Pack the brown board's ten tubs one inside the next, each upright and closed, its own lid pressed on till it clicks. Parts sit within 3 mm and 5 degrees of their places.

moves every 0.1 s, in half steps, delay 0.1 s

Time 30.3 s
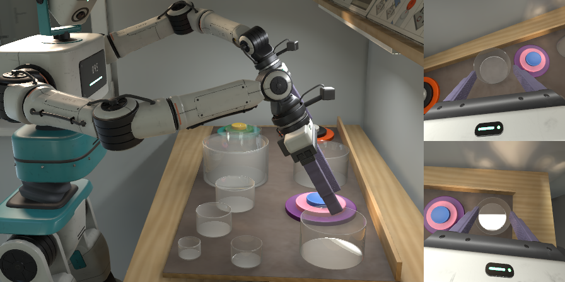C518 R555618497547588491481500402090e450572489 L560610598551584485472500404108e475543663

L536534496500498498500
L516524498
hold
hold
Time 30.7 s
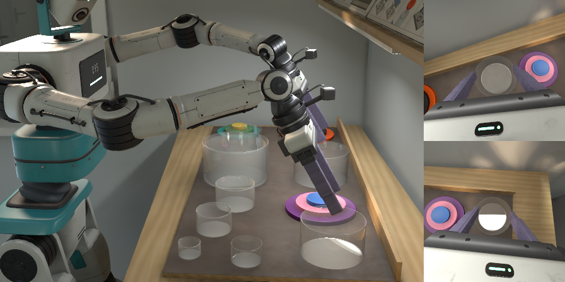C518 R555618497547588491481500402090e450572489 L569615597552584485473499404108e477551655

hold
L500524502
L500548502
L500554502e504516498
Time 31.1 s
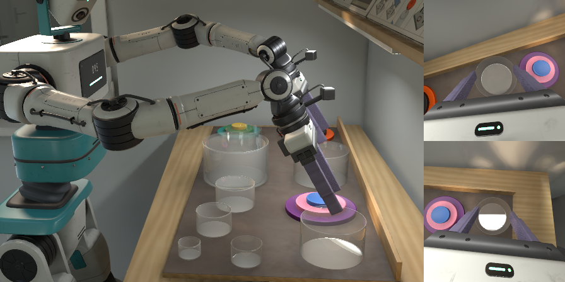C518 R555618497547588491481500402090e450572489 L569617597552584485473500404108e478552656

L500544500
L498534498
L500524500500500500513
L502512500
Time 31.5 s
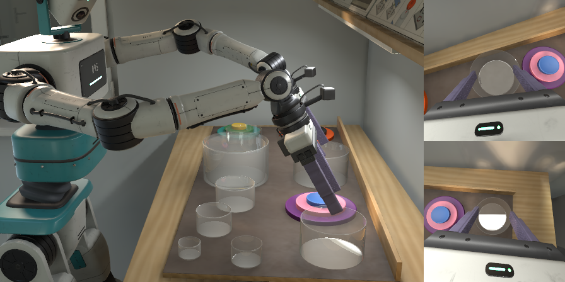C518 R555618497547588491481500402090e450572489 L569627597552584485473500404108e478556655

L500504500
hold
hold
hold
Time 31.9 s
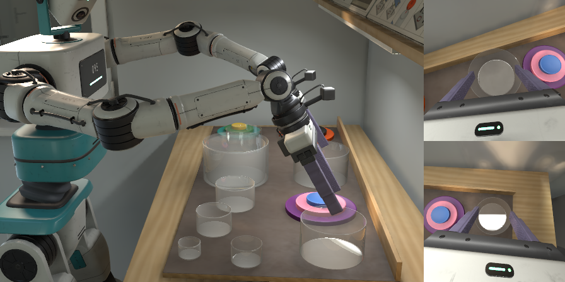C518 R555618497547588491481500402090e450572489 L569629597552584485473500404119e478556655

L500496502
L498478502
L494456501
L486432501
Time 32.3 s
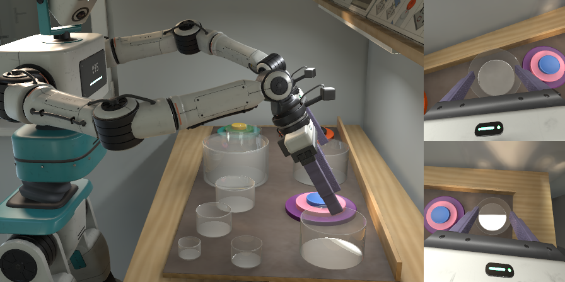C518 R555618497547588491481500402090e450572489 L569626597552584485473500404119e478555655

L476416502
L470408503
L466408503500502500500
L456412504
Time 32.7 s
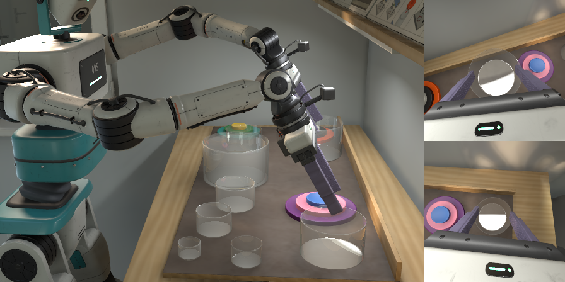C518 R555618497547588491481500402090e450572489 L564607598552584485473500404119e476545660

L444422507500502500500
L426448507500502500500e466448546
L411474511500504500500e463452552
L403490512500504502500
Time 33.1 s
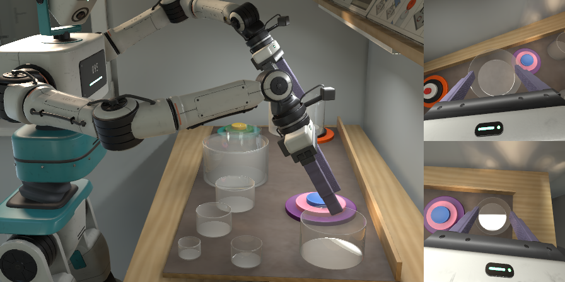C518 R555618497547588491481500402090e450572489 L549593599553584484471500404119e470534668

L401494512500504502500
L399498512500504502500
L401502512500504502500
L405510511500504502500e469480535
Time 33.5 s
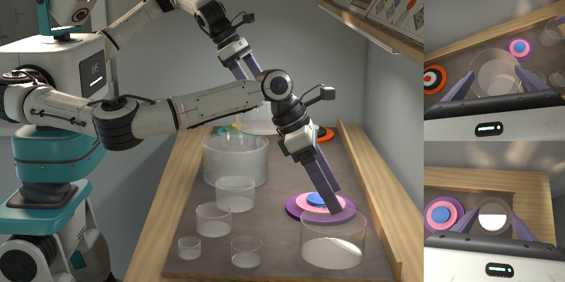C518 R555618497547588491481500402090e450572489 L527592602552584482468500405119e461526680

L415518510
L440530506500502502500
L470538503
L488528501
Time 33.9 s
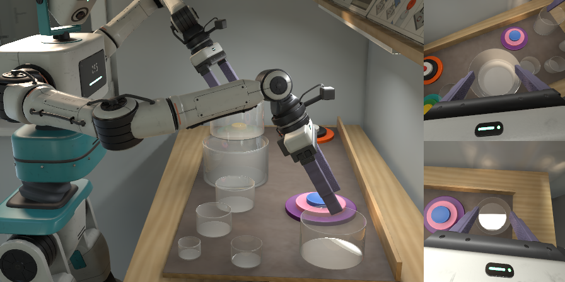C518 R555618497547588491481500402090e450572489 L512596604552584481466500406119e456524687

hold
hold
hold
hold
L502532498
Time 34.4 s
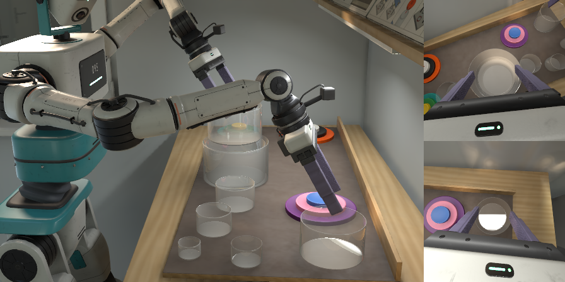C518 R555618497547588491481500402090e450572489 L511599604551584481466500406119e457524687

L502564498
L502572498e521520486
L502566500e519518486
L498558500
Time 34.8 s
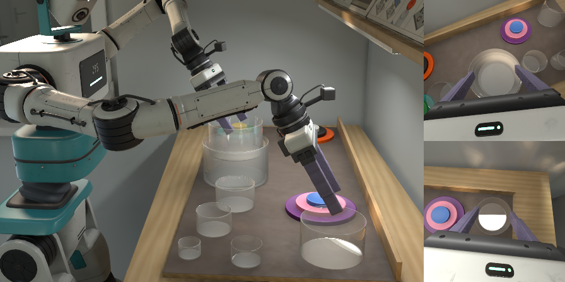C518 R555618497547588491481500402090e450572489 L511611603551584482466500406119e460528685

L498552500
L500546500
L500540500
L500530500
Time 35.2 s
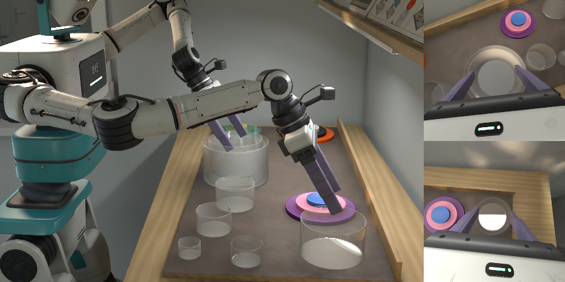C518 R555618497547588491481500402090e450572489 L511623603551584481466500406119e464533683

L500520500
L500510500
hold
hold
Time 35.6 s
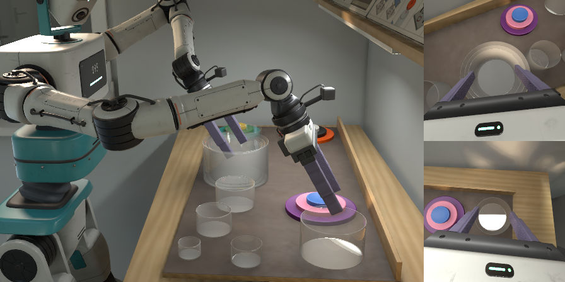C518 R555618497547588491481500402090e450572489 L511627604551584481466500406119e466535682

L500500500500500500490
L500500500500500500490
L500500500500500500490
hold
L500500500500500500507
hold
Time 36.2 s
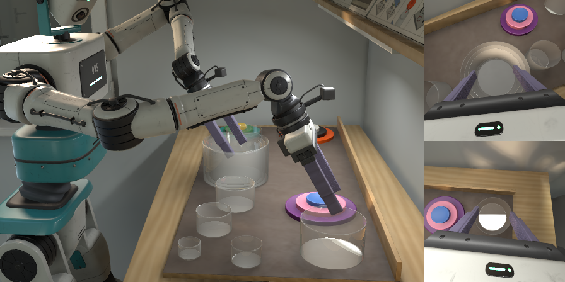C518 R555618497547588491481500402090e450572489 L511627604551584481466500406117e466535682

L500500500500500500490
hold
hold
hold
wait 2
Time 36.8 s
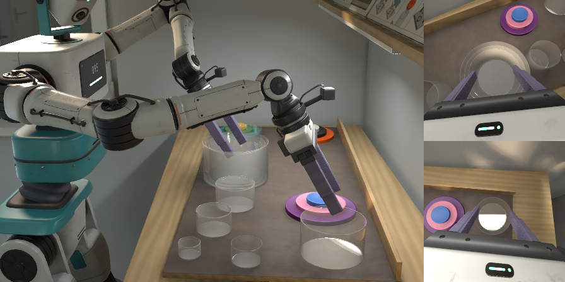C518 R555618497547588491481500402090e450572489 L511627604551584481466500406107e466535682

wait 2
R500524500 L500478500
R500546500 L500456502
R498550500 L502440516500498502500e472468521
R500542500 L506438538502494504500
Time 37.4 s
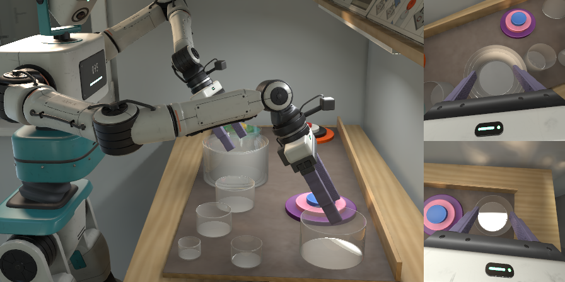C518 R555625497547588491481500402090e450574489 L511620604551584481466500406107e465533683

R500530500 L511454567503488508500
R500522500500500500514 L515476591501484512466
R500512500 L516490601501482514500
L514498601503482514500
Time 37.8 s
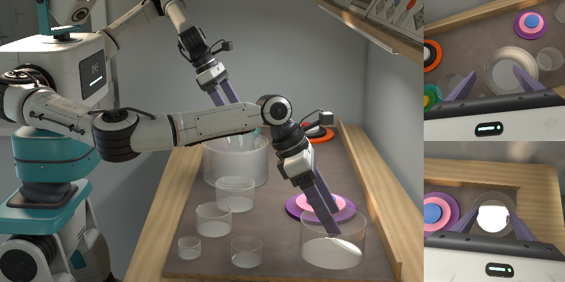C518 R555631497547588491481500402090e449578489 L514612620547588487476498403107e457530694

R500500500 L514500601503482514500e473534557
L514502601503482514500
L514508601503482514500
L514512599503482512500e478538538
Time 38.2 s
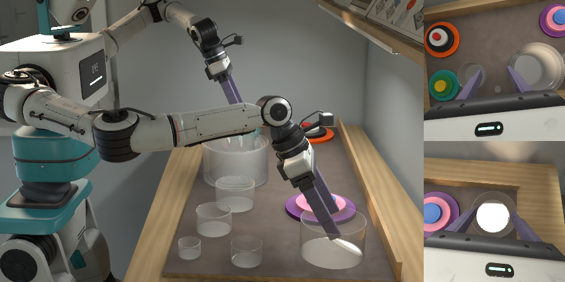C518 R555631497547588491481500402101e449578489 L517612643538592494489498401073e450537707

L513520593503484512500e483538532
L512528585503486512500
L510534557503490508500
R498498502 L503536530502494504500
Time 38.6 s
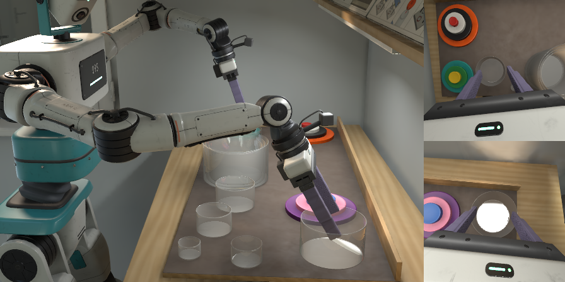C518 R555631497547588491481500402101e449578489 L519617662530595499500499400073e446545715

R497480506 L501524512e502516504
R493460515498498500500
R484450540500494500500
R476450561500492500500
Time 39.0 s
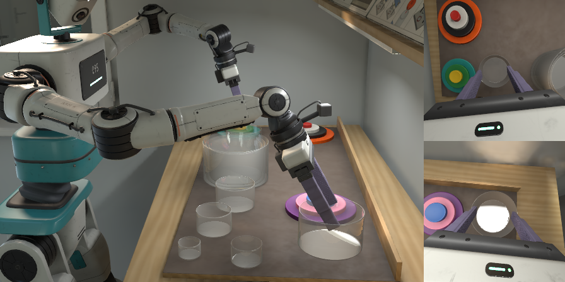C518 R554625500547588491482500402101e449576488 L520621665529596500502500400073e446548716

R471452573500490500500
R468454580500488500500
R466454582500488500500
R466454584500488500500
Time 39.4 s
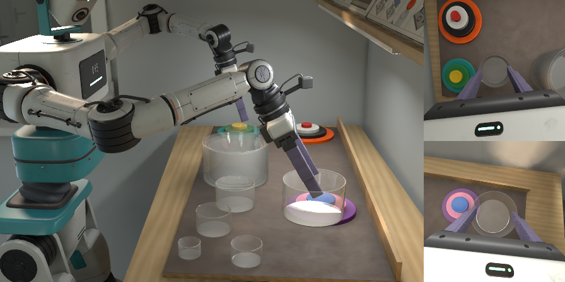C518 R547615516548587495490500401101e449573487 L520621665529596501502500400073e446548716

R466458586502488500500
R466458584502488500500
R466460584500488502500
R466460586500488502500
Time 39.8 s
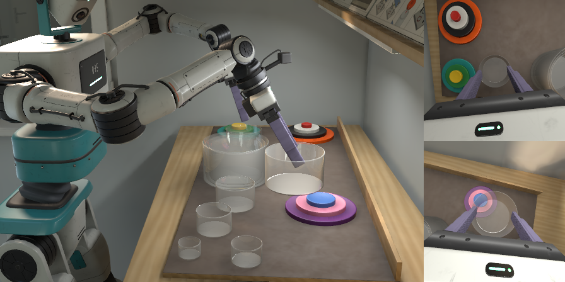C518 R539605535549587499499500400101e450569489 L520621664529596501502500400073e446548716

R466462586500488500500
R466462586500488500500
R464466586500488502500
R464472588500488502500
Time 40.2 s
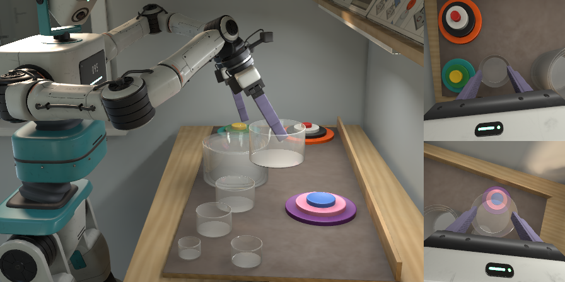C518 R531597554548587503508500400101e454564495 L520621664529596501502500400073e446548716

R465482590500486500500
R463492592502486500500
R461500592502488500500
R463502592500488500500
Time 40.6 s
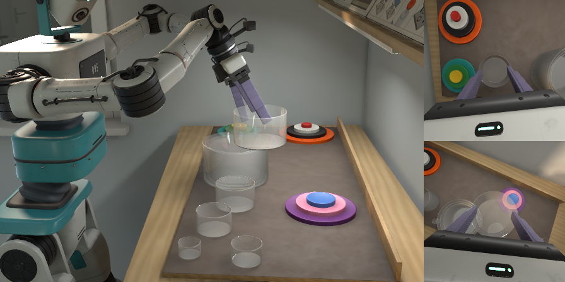C518 R523593574548587509518500402101e458561504 L520621664529596501502500400073e446548716

R463504592500486500500
R463506592500486500500
R464508588500488500500
R468514580502488500500
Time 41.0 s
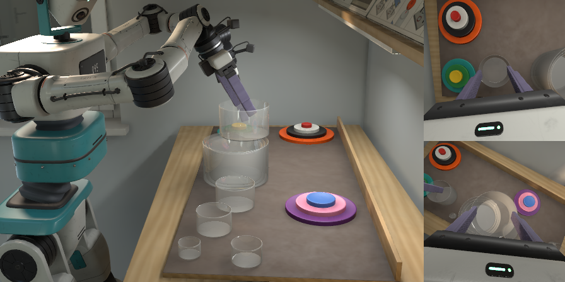C518 R515595594547587513527499404101e462559516 L520621664529596501502500400073e446548716

R477528554502492500500
R489536527500496500500 L500500500
R497524508
R498508502
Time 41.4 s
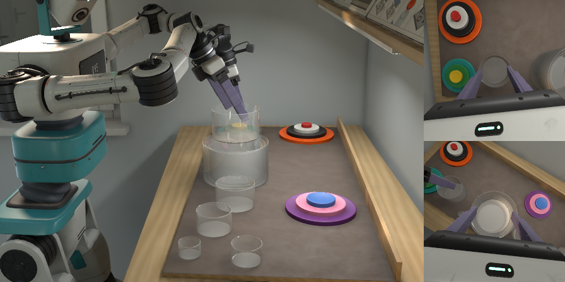C518 R511601604546587515532499405101e464561523 L520621665529596501502500400073e446548716

hold
hold
R502538498
R502574498
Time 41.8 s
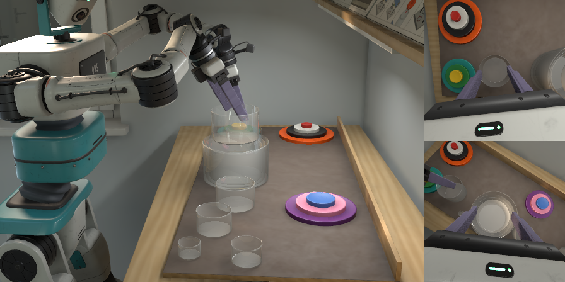C518 R511602605546587515532500405101e464561523 L520621665529596500502500400073e446548716

R502582498
R500574500e499546492 Le500500500
R498564502
R498554500
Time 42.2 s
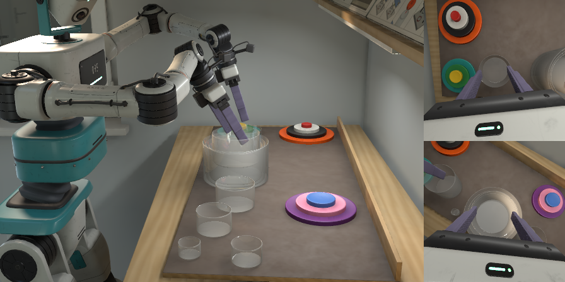C518 R511619604546587515532500405101e464570522 L520621665529596500502500400073e446548716

R500542500
R500530500
R500514500
hold
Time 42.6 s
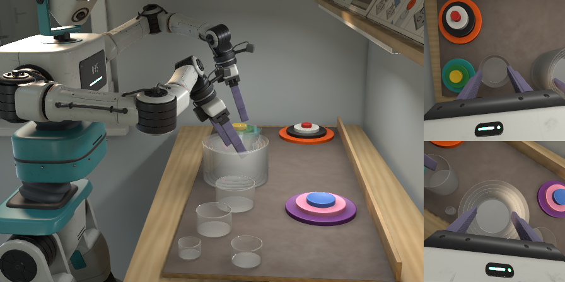C518 R511628605546587515532500405101e464576521 L520621665529596500502500400073e446548716

hold
hold
hold
R500500500500500500490
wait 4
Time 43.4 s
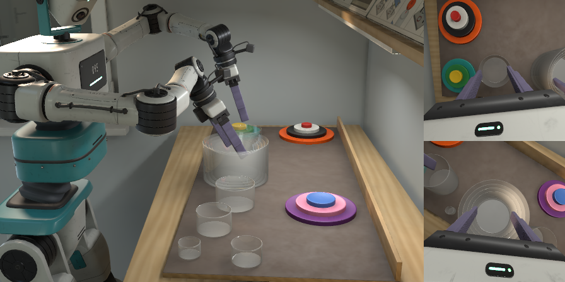C518 R511628604546587515532500405091e464576521 L520621665529596500502500400073e446548716

hold
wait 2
R500478500 L500522500
R500456498 L500542500
R495438486500502502500 L500546502
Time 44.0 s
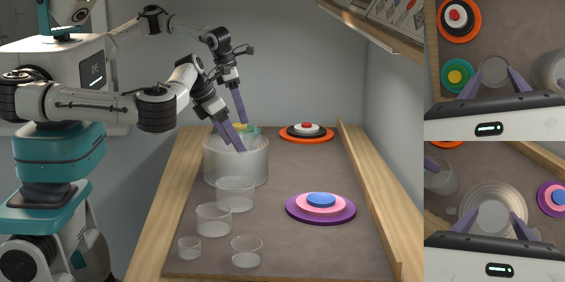C518 R511624604546587515532500405091e464575521 L520624664529596501502500400073e446549716

R485432469500504504500 L498540502
R470446445501508506500 L498530500e504522504
R458468422499512508500 L500520498500500500514e502518504
R455482410499514508500 L500510500e500508502
